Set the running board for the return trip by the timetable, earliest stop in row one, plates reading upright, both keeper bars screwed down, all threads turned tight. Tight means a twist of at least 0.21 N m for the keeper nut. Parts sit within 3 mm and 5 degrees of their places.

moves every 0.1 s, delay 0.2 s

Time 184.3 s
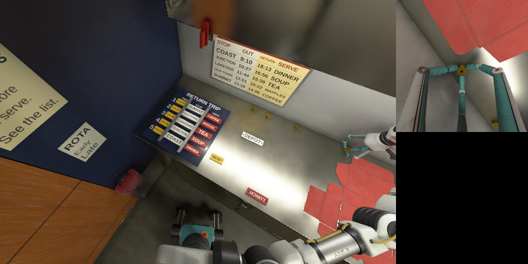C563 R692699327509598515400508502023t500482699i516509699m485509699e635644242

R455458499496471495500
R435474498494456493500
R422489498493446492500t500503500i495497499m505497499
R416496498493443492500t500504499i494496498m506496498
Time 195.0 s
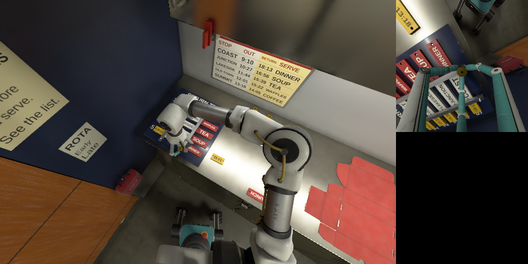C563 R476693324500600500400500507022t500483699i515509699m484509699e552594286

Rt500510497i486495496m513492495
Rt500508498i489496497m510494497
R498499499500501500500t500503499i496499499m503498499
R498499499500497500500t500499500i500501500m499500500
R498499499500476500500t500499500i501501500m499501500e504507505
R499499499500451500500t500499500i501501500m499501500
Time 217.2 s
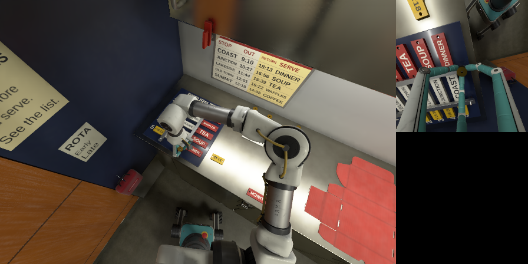C563 R475694324500600500400500493021t500483699i514508699m484508699e554597289

R499500500
hold
hold
Rt500508498i489496496m511494496
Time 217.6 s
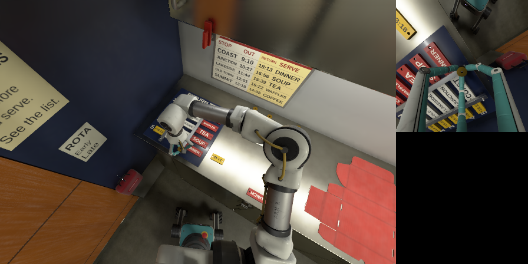C563 R475694324500600500400500509021t500483699i514508699m484508699e554596288

R499499499500496500500t500503499i496499499m504498499
R499499499500476500500t500499500i501500500m499500500
R499499499500452500500t500499500i501500500m499501500
R499500500500435500500t500498500i502501500m499501500
R499499500500427500500t500498500i502501500m499502500e510523514
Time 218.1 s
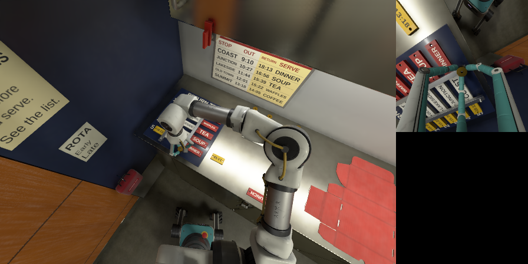C563 R476694324500600500401500485025t500481699i516509699m482509699e555598290

R499499499501425500500i502501500m498502500
R499499499501425500500i502501500m499501500
R499499499500425500500t500499500i502501500
R499499499500425500500t500498500
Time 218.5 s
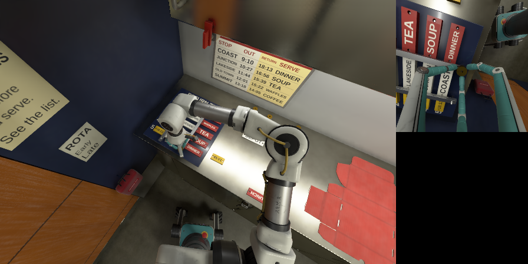C563 R476694324499600500446500416030t500479699i518510699m480511699e559606294

R499499499500425500500i501501500e505519509
R499499499501425500500
R499499499501424500500
R499499499501424500500
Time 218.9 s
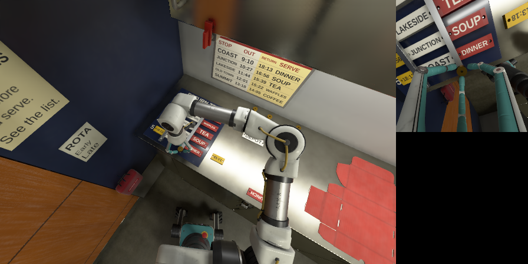C563 R475694324500600500530500405032t500477699i520511699m480511699e560612297

R499499499500424500500
R499499499500425500500m500501500
R499499499500425500500e502516506
R499499499500425500500
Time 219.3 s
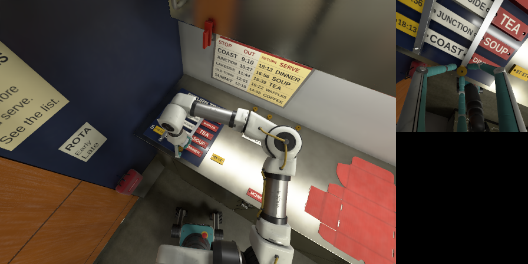C563 R475694323500600500593500463033t500477699i520512699m481511699e561619300

R499499499500425500500
R499499499500424500500
R499499499500424500500e501516505
R499499499501424500500
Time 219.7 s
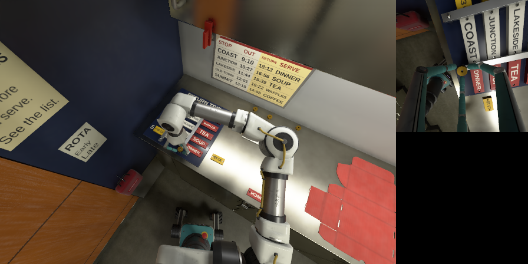C563 R476693323500600500588500548033t500477699i520512699m481512699e562624301

R499499499500425500500
R499500499500425500500e500511503
R499499499500425500500
R499499499500424500500
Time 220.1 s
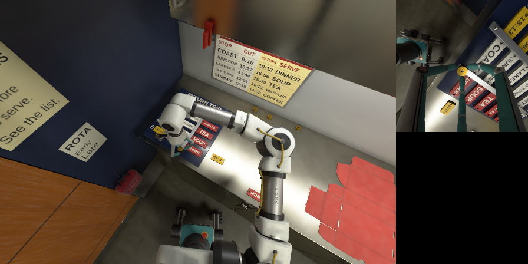C563 R476694323500600500519500598033t500477699i520512699m481512699e562628303

R498499499500424500500
R498500500500429500500
R499499499500449500500
R499499499
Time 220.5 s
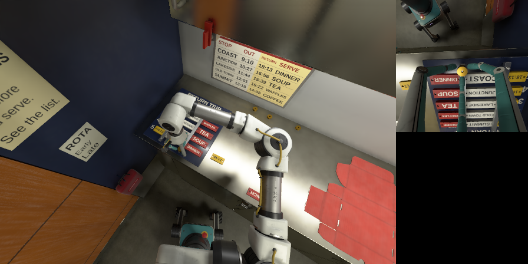C563 R475694324500600500437500578033t500477699i520512699m481512699e561632304

hold
hold
R499499499500499500500
hold
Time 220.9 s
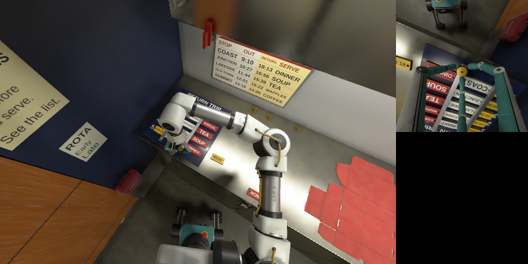C563 R475694324500600500421500561033t500477699i520512699m481512699e561633304

hold
hold
Rt500504500i496498500m504497500
hold
Rt500504500i496498500m504497500
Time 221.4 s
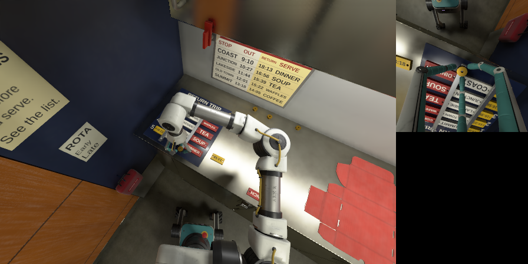C563 R476694324500600499420500560031t500478699i519511699m481511699e562633304

Rt500504500i496497500m501500500
Rt500499500i496497500
Rt500502499i497498499m505497499
Rt500507498i492495497m510494497
Rt500507498m509495497
R499499499500513500500t500507498i491495497m509495497
R499500499500535500500t500507498i490494496m510494496
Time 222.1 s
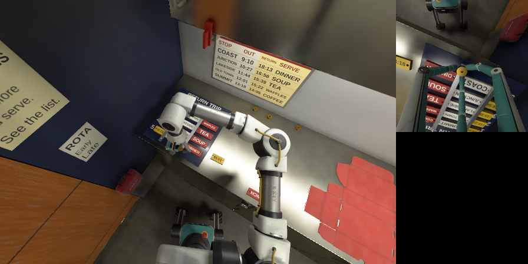C563 R476694324500600499420500560023t500482699i515509700m484509700e562633304

R499500499500555499500e500491498
R499500499500567499500i489496496
R499500499500571499500m508493497
R499500499500572500500i489498497
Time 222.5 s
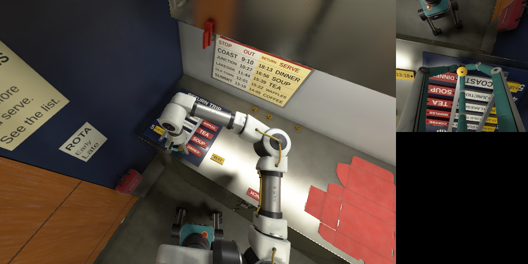C563 R476694324500600499461500592022t500482699i516507699m486510699e562631304

R499500499500572500500
R499499499500572500500t500508498i487498496m509491496e502488496
R499500499500572500500i486497496m511490496
R500499499500572499500t500506498i489498497m508492497
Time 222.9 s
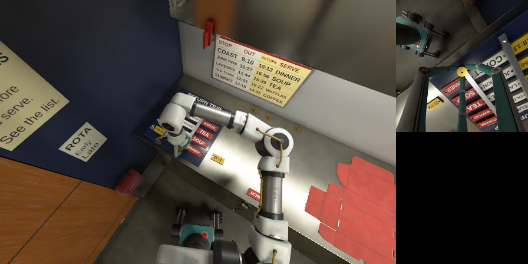C563 R475694324500600499532501595022t500483699i515507699m485510699e562627303

R500500499500573499500t500507498i488497496m510491496
R499500498500573499500i488498496m509492496
R499499498500573500500t500508498i487498496m511491496
R499499498500572500500t500509497i485497495m512490495e500486495
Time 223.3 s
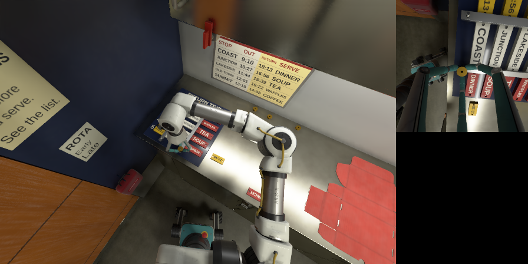C563 R476694324500600499592500539022t500482699i515507699m485510699e562623302

R499499498500560500500t500510497i484497495m512489495
R499499498500537500500
R499499498500517500500
hold
